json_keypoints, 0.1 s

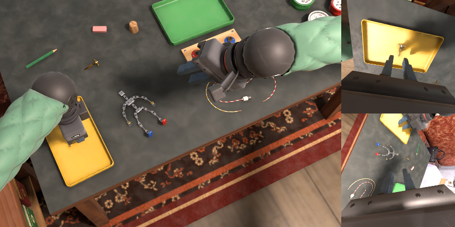R 725 97 214, 42 52 -75, 47 58 67, 26. L 749 372 50, 0 0 -100, 99 12 0, 26. Camera 337 276 964, 38 -14 -91, -33 -94 0
{"right": {"points": [675.1, 34.1, 303.5, 714.5, 83.2, 198.8, 735.9, 109.9, 229.4]}, "left": {"points": [748.7, 372.3, 170.1, 771.2, 374.7, 50.1, 725.9, 369.2, 50.2]}}

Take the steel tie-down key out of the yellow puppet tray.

{"right": {"points": [675.7, 34.2, 301.4, 715.4, 83.9, 197.1, 736.9, 110.3, 228.0]}, "left": {"points": [748.1, 372.2, 167.4, 770.8, 374.7, 47.4, 725.5, 369.1, 47.4]}}
